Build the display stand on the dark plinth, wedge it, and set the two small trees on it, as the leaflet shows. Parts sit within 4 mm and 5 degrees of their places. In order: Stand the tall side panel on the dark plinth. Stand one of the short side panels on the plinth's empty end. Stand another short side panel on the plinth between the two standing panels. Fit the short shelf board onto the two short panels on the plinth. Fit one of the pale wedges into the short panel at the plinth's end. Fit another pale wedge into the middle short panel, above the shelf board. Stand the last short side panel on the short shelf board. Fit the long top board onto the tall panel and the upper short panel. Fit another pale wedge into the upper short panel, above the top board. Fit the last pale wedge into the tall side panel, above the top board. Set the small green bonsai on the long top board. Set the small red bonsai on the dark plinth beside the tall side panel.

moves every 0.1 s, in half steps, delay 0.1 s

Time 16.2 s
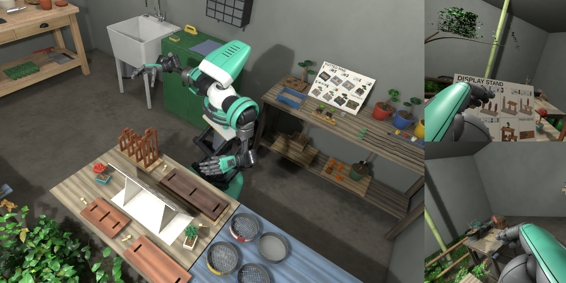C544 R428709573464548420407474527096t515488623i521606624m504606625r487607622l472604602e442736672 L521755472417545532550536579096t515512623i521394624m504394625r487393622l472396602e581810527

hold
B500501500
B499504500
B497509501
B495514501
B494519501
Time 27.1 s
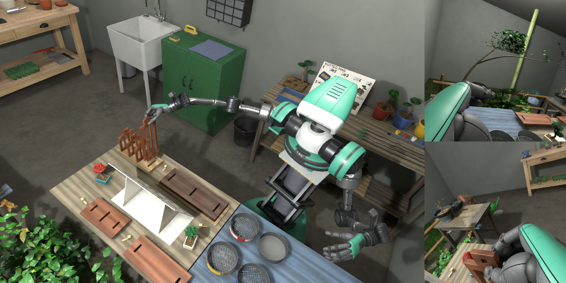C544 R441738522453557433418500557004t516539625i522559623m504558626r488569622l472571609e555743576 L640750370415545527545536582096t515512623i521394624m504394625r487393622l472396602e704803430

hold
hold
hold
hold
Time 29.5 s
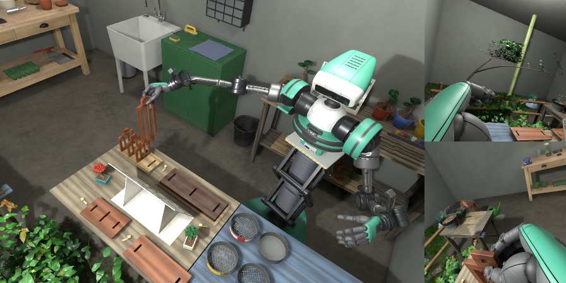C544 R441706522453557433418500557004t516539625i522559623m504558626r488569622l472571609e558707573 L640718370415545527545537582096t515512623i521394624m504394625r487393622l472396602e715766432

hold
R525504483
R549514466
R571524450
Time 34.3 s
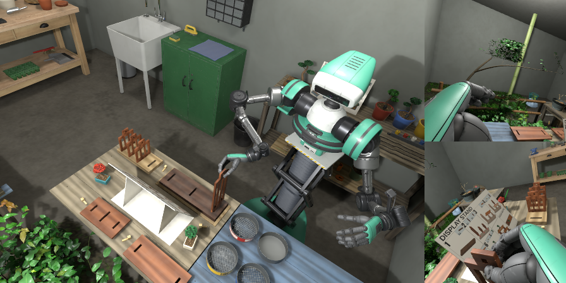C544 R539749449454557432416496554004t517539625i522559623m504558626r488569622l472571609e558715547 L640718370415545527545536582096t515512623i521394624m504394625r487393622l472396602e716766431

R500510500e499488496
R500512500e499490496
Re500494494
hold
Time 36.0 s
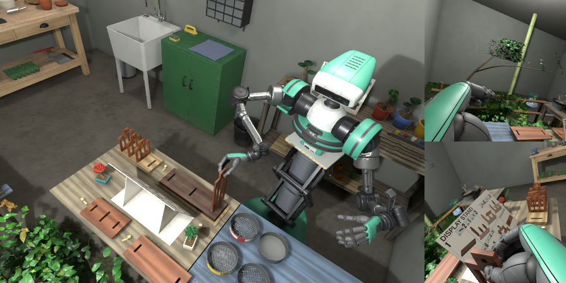C544 R539748449454557432416496554004t517539625i522559623m504558626r488569622l472571609e558708546 L640718370415545527545536582096t515512623i521394624m504394625r487393622l472396602e716766432

R503508499499500502500e501482490
R501508498e501484492
R500514500e500494494
R499510502e501490496
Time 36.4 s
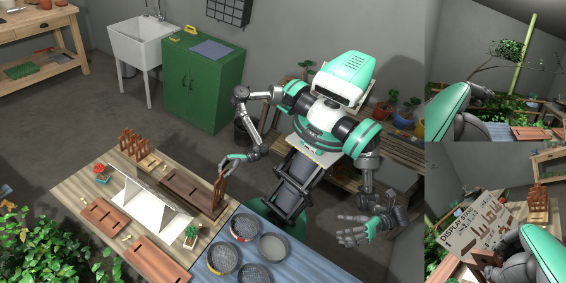C544 R539750449453556432416496554004t517539625i522559623m504558626r488569622l472571609e558706544 L640719370415545527545536582096t515512623i521394624m504394625r487393622l472396602e716766432

hold
hold
hold
hold
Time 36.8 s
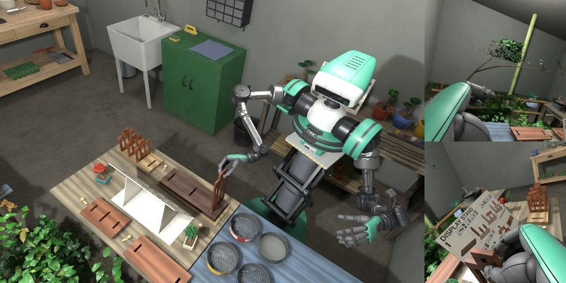C544 R539750449453555431416495554004t517540625i522559623m505558626r488569622l472571609e558704544 L640718370415545527545536582096t515512623i521394624m504394625r487393622l472396602e716766432

R500498500
R500488500
R500486500
hold
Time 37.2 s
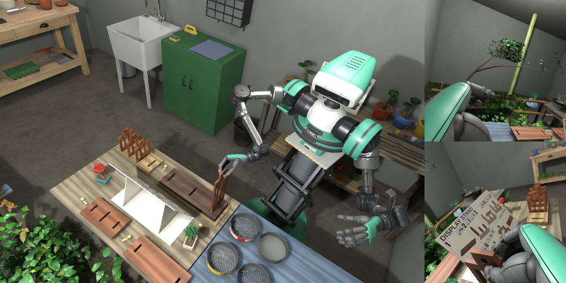C544 R539749449453556432416496554004t517539625i522559623m504558626r488569622l472571609e558704544 L640718370415545527545536582096t515512623i521394624m504394625r487393622l472396602e716766432

hold
hold
R500500500501498503500
R500504500
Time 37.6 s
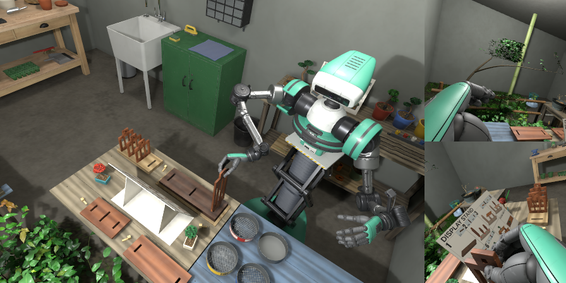C544 R539748449453556432416496554004t517539625i522559623m504558626r488569622l472571609e558703544 L640718370415545527545536582096t515512623i521394624m504394625r487393622l472396602e716766432

R500504500502498501500
hold
hold
hold
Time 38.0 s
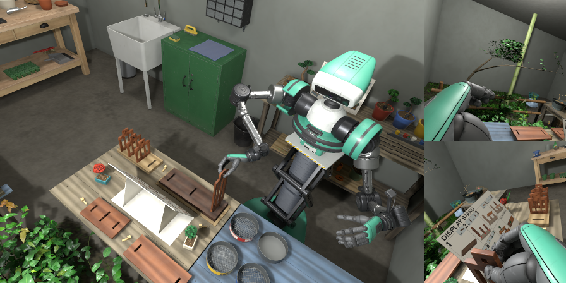C544 R539749449454557432415494553004t517539625i522559623m504558626r488569622l472571609e558703544 L640718370415545527545536582096t515512623i521394624m504394625r487393622l472396602e716766432

R502498501499500502500
R502500501
R502504501
R499508502e502492494
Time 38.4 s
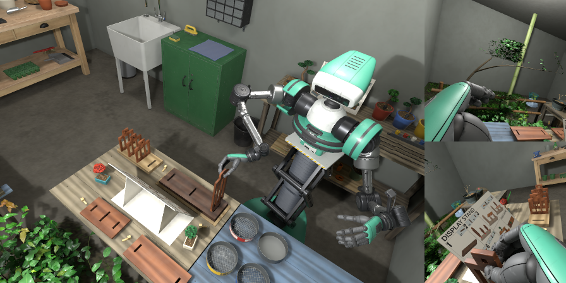C544 R539749449453556432415494553004t517539625i522559623m504558626r488569622l472571609e558703544 L640718370415545527545536582096t515512623i521394624m504394625r487393622l472396602e716766432

R499510502e503486491
R500510500e503488492
R502508501e501492496
Re501496496
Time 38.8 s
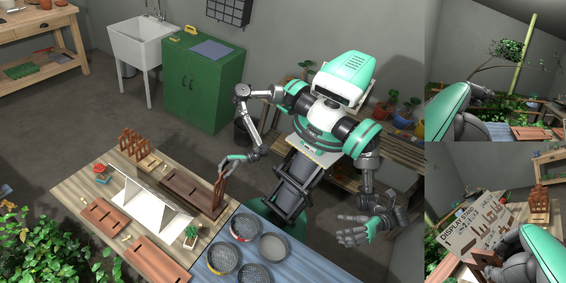C544 R539751449453556432415494553004t517539625i522559623m504558626r488569622l472571609e558702543 L640718370415545527545536582096t515512623i521394624m504394625r487393622l472396602e716766432

hold
R502500501502500501500
hold
hold
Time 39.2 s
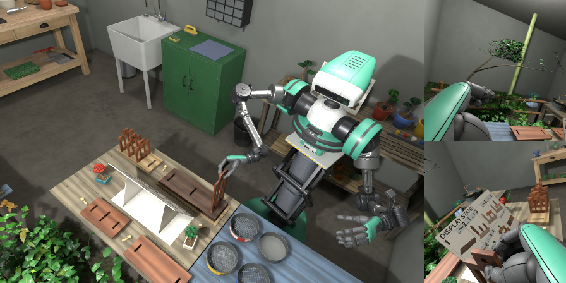C544 R539751449453556432415494553004t517540625i522559623m504558626r488569622l472571609e558701543 L640718370415545527545536582096t515512623i521394624m504394625r487393622l472396602e716766432

R499510502
R499520502
R499524502
R500520500
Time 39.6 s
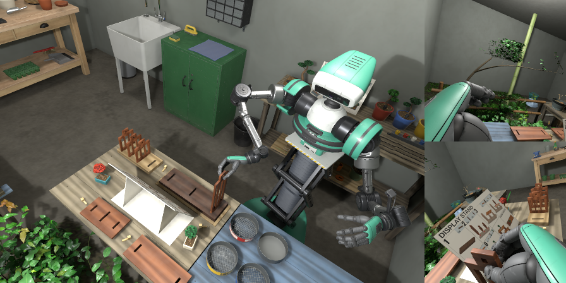C544 R539753449453557432415493553004t517540625i522559623m504558626r488569622l472571609e558702542 L640718370415545527545536582096t515512623i521394624m504394625r487393622l472396602e716766432

R500512500
hold
hold
hold
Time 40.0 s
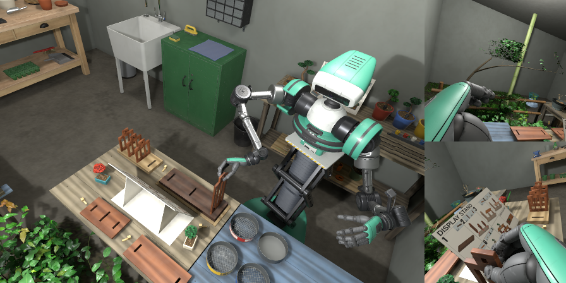C544 R539756449453556432415493553004t517540625i522559623m504558626r488569622l472571609e558703542 L640718370415545527545536582096t515512623i521394624m504394625r487393622l472396602e716766432

Rt498507497i499490496m500492496
Rt499502499i500497499m500497499
Rt500500499i500501500m500501500r500501500l500501500
Rt500501500i500502501m500502501r500502500l500502500
Rt500500499i500503500m500503500r500503500l500503500
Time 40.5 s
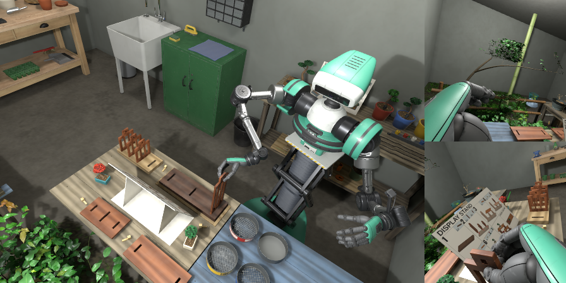C544 R539756449453556432415493553007t517537625i522559623m504558626r488569622l472572609e558703542 L640718370415545527545536582096t515512623i521394624m504394625r487393622l472396602e716766432

R503498503t500499500i500503500m500503500r500503500l500503500
R513484519t499493499i500507500m500506499r500505500l500506500
R522468535t499487500i500512502m500509500r500508500l500508500
R518454546503494503500t499489500r500505500l500506500
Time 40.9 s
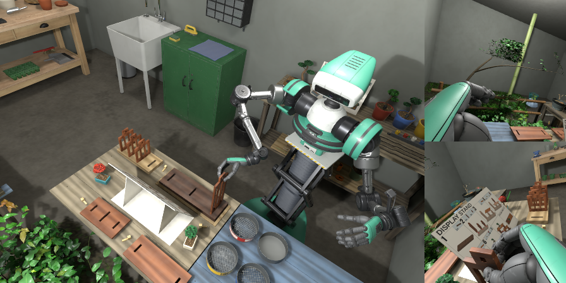C544 R540755450453557432415493553013t517535625i522564624m504562626r488573622l472576609e558703543 L640718370415545527545536582096t515512623i521394624m504394625r487393622l472396602e716766432

R505444548509486505500t499494500i499505501m500504500r500501500l500501500
R487436544514478509500i499500500r500498500l500497500
R472432539518472510500i499497500r500496500l500496500
R463432536521470513500i500496500r500496500l500496500
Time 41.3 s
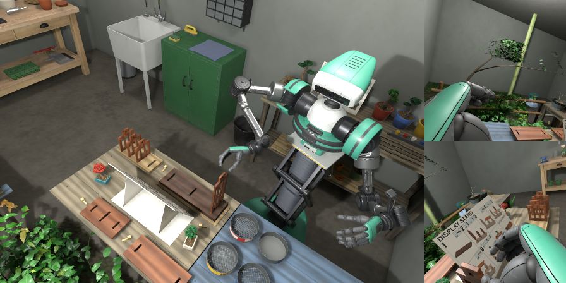C544 R542744459457559431411487545031t516525624i521573625m504569626r488577622l472580610e557697556 L640718370415545527545536582096t515512623i521394624m504394625r487393622l472396602e716766432

R463432536521468513500r500495500l500496500
R463430534521468513500r500496500l500496500
R465430535519468513500r500496500l500495500
R465430535519468513500
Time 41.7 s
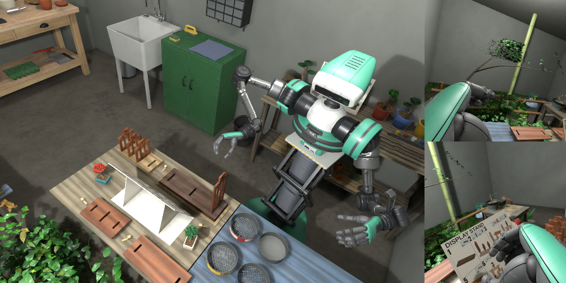C544 R536733466465564432406476524029t516525624i521569625m504569626r488573622l472575610e561692576 L640718370415545527545536582096t515512623i521394624m504394625r487393622l472396602e716766432

R463430536521470513500
R463430536521470513500
R463430534521468513500
R464430532521468513500
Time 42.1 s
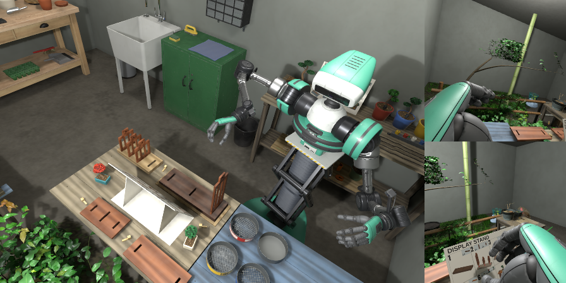C544 R528717474475572436407464497029t515525624i521569625m504569626r488570622l472571610e566693591 L640718370415545527545536582096t515512623i521394624m504394625r487393622l472396602e716766432

R463430534521468513500
R463430534521468513500
R465430535518468514500e513488513
R468436532519472513500
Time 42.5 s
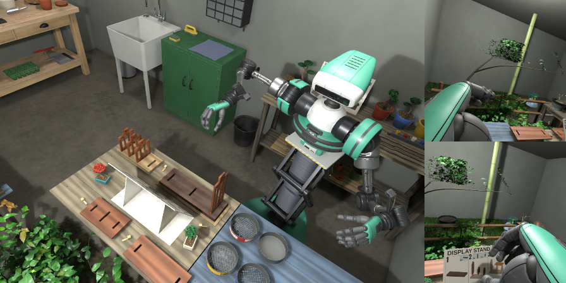C544 R521703481482579442414459470029t515525624i521569625m504569626r488570622l472571610e570694598 L640718370415545527545536582096t515512623i521394624m504394625r487393622l472396602e716766432

R472442527517474512500
R479456520514478509500
R482466515510484508500
R491482510
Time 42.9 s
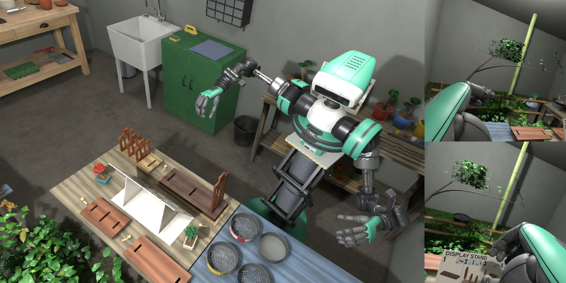C544 R515692487486584448425457451029t515525624i521569625m504569626r488570622l472571610e571691598 L640718370415545527545536582096t515512623i521394624m504394625r487393622l472396602e716766432

hold
hold
hold
hold
hold
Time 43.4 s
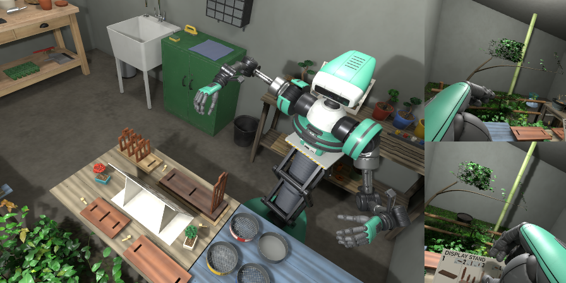C544 R514689488486585450427457447029t515525624i521569625m504569626r488570622l472571610e571690598 L640718370415545527545536582096t515512623i521394624m504394625r487393622l472396602e716766432

R500502500
hold
hold
R500500500
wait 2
B500499500
B500497500
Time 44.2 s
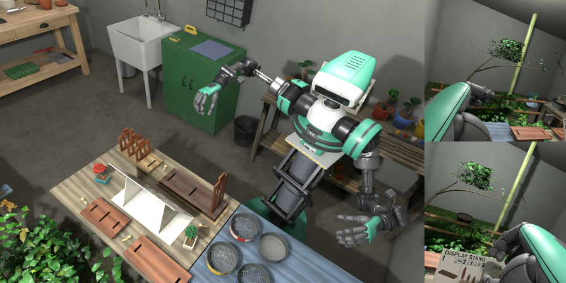C544 R514690488486585450427457447029t515525624i521569625m504569626r488570622l472571610e571690598 L640718370415545527545536582096t515512623i521394624m504394625r487393622l472396602e716766432

B500494501
B501490501
B501486502
B501483502
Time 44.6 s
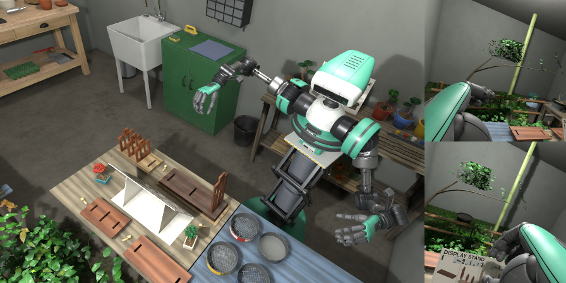C544 R512690489486585450427456447029t515525624i521569625m504569626r488570622l472571610e570690599 L639718372415545527545536582096t515512623i521394624m504394625r487393622l472396602e714766433

B501480502
B501476502
B502473503
B502470504
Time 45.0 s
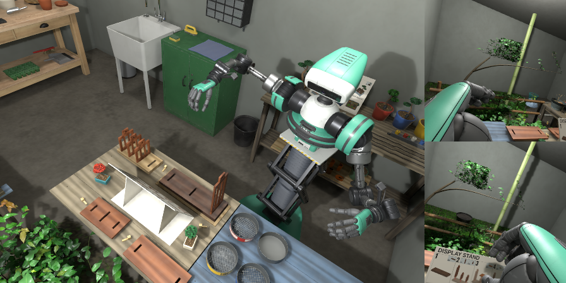C544 R506690495486585450428457447029t515525624i521569625m504569626r488570622l472571610e564690604 L634718378415545526544536582096t515512623i521394624m504394625r487393622l472396602e709766439

B502467504
B502464504
B502461505
B502458505
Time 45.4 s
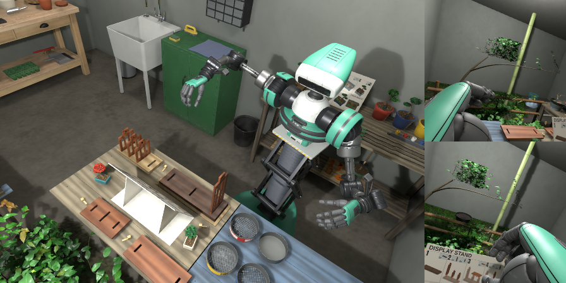C544 R497690503487585449428457446029t515525624i521569625m504569626r488570622l472571610e554690613 L626718388414545525543536583096t515512623i521394624m504394625r487393622l472396602e701766449

B502455505
B503453505
B503450506
B504448506
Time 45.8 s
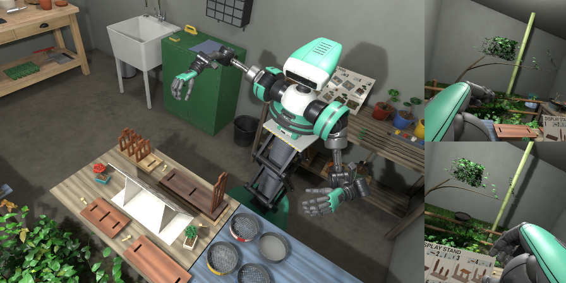C544 R485690514487585449429456445029t515525624i521569625m504569626r488570622l472571610e540690624 L615718401414545524542536583096t515512623i521394624m504394625r487393622l472396602e690766463

B504445506
B504443506
B503441507
B503440507
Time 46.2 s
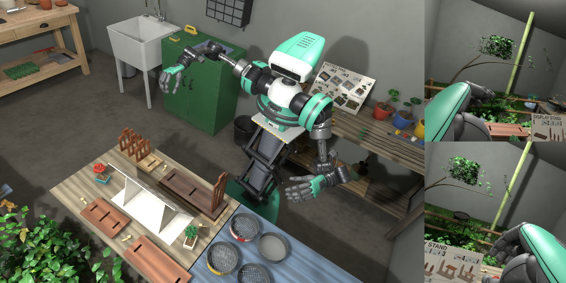C544 R469690527488585449430457443029t515525624i521569625m504569626r488570622l472571610e523690638 L601718416414545522540536584096t515512623i521394624m504394625r487393622l472396602e675766479

B503439507
B504437507
B504436508
B504435508
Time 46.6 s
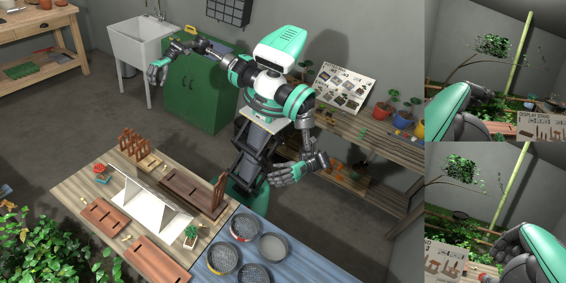C544 R452690541489585449431456442029t515525624i521569625m504569626r488570622l472571610e503690653 L586718433413545520539536585096t515512623i521394624m504394625r487393622l472396602e659766497

B504434508
B505432508
B505432508
B504432508
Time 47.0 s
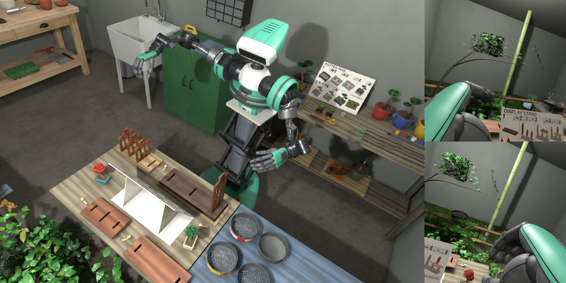C544 R432690556491585448433456440029t515525624i521569625m504569626r488570622l472571610e481690669 L569718451413545518537536586096t515512623i521394624m504394625r487393622l472396602e641766517

B504432507
B504432508
B504432508
B504432508
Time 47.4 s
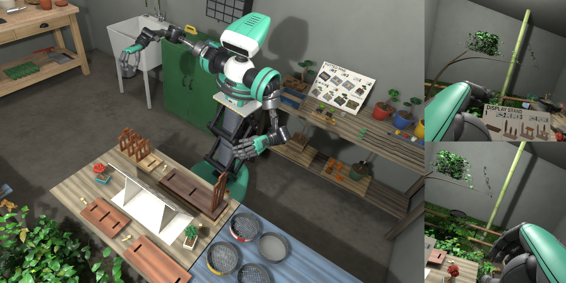C544 R412690571492585448434457439029t515525624i521569625m504569626r488570622l472571610e459690685 L551718469412545516535536587096t515512623i521394624m504394625r487393622l472396602e621766536

B504433507
B504434508
B504435508
B504435508
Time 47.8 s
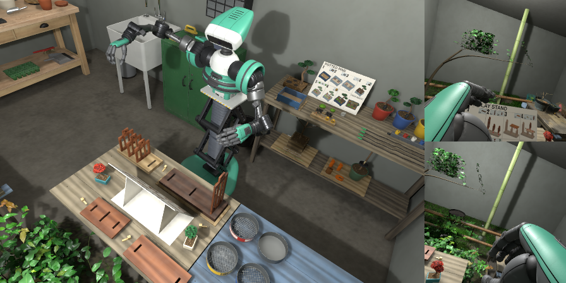C544 R392690585493585448435457437029t515525624i521569625m504569626r488570622l472571610e436690700 L533718486412545514533536587096t515512623i521394624m504394625r487393622l472396602e602766555

B504437507
B504438507
B504440507
B503441507
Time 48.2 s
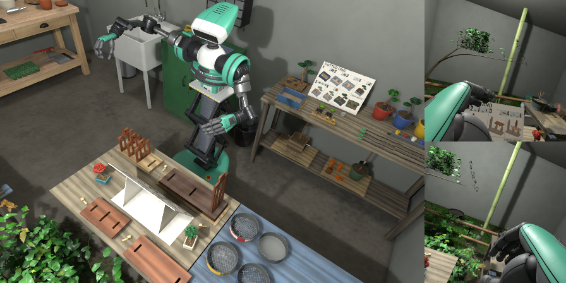C544 R373690598494585448436457436029t515525624i521569625m504569626r488570622l472571610e415690714 L516718502412545513531536588096t515512623i521394624m504394625r487393622l472396602e583766572

B503443506
B503445506
B503448506
B503450506
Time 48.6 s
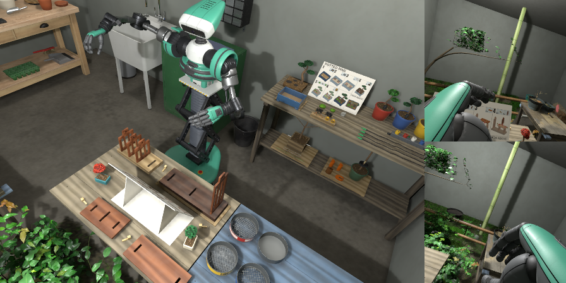C544 R355690609495585448438457435029t515525624i521569625m504569626r488570622l472571610e395690726 L501718516412545511530536588096t515512623i521394624m504394625r487393622l472396602e566766588

B503453505
B503455505
B502458505
B502460505
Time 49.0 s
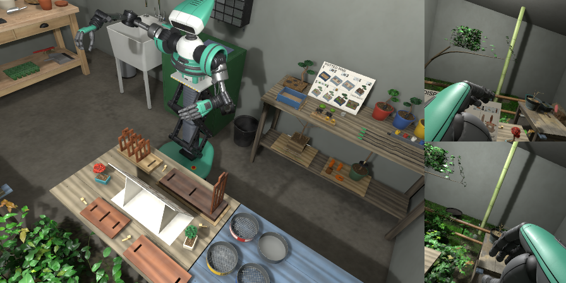C544 R341690618496585448439457434029t515525624i521569625m504569626r488570622l472571610e378690736 L487718527411545510528536589096t515512623i521394624m504394625r487393622l472396602e552766600

B502464504
B502467504
B502470503
B502473503
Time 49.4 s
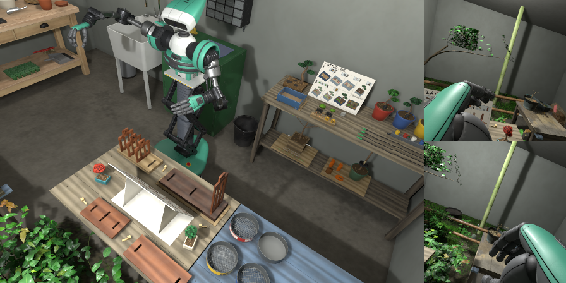C544 R329690625496585448439457433029t515525624i521569625m504569626r488570622l472571610e365690743 L477718536411545509527536589096t515512623i521394624m504394625r487393622l472396602e540766610

B502476503
B501479503
B501483502
B501487501
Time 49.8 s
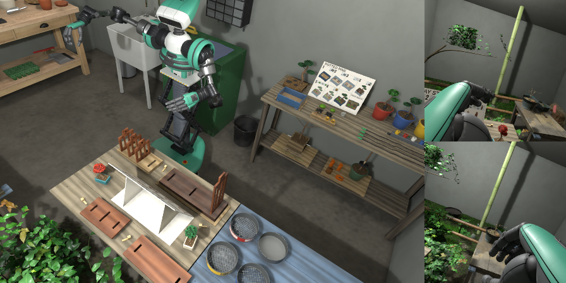C544 R322690629497585448440457433029t515525624i521569625m504569626r488570622l472571610e356690748 L471718541411545508526536589096t515512623i521394624m504394625r487393622l472396602e532766616

B501490501
B500493501
hold
hold
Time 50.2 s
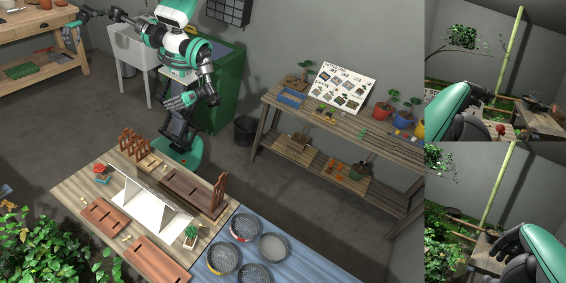C544 R319690631497585448440457433029t515525624i521569625m504569626r488570622l472571610e352690750 L468718543411545508526536590096t515512623i521394624m504394625r487393622l472396602e529766619

hold
hold
hold
hold
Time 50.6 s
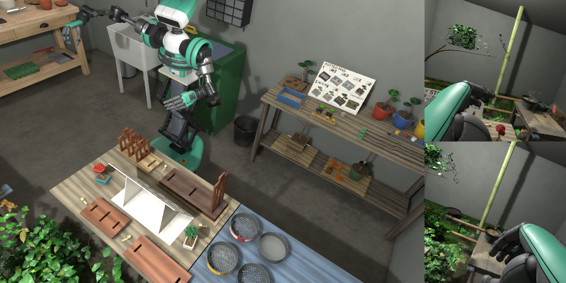C544 R320690631497585448440457433029t515525624i521569625m504569626r488570622l472571610e352690750 L469718543411545508526536590096t515512623i521394624m504394625r487393622l472396602e529766619

hold
hold
hold
L486514504502492501500t500499500i500501500m500502500r500502500l500501501
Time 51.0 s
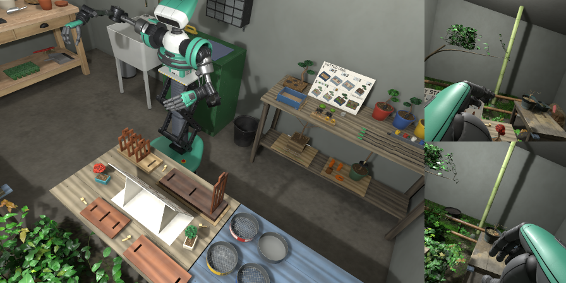C544 R319690631497585448440457433029t515525624i521569625m504569626r488570622l472571610e352690750 L468718543411545508526536590096t515512623i521394624m504394625r487393622l472396602e529766619

L469532511506482500500t500493501i500507501m500507500r500507500l500505503
L450548517509474499500t500489501i500512501m500512500r500512500l500508504
L443556521511470499500t500485501i500514501m500512500r500512500l500508504
L438560522512466502500t500487500i500512500m500512500r500512500l501508504
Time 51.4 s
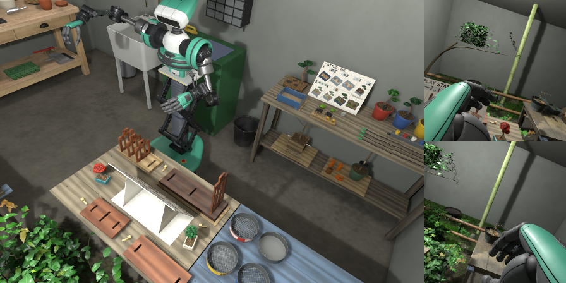C544 R320690631497585448440457433029t515525624i521569625m504569626r488570622l472571610e352690750 L461725545411546498514532594084t515503624i521404625m504403625r488403622l472402606e527770625

L436562521512464502500t500488500i500511500m500512500r500512500l501507503
L436562521510464501500t500487500i500511500m500512500r500512500l501510502
L436562521511464499500t500487500i500512500m500512500r500512500l500512501e453524560
L436560521511464499500t500489500i500512500m500512500r500512500l500511500e464516551
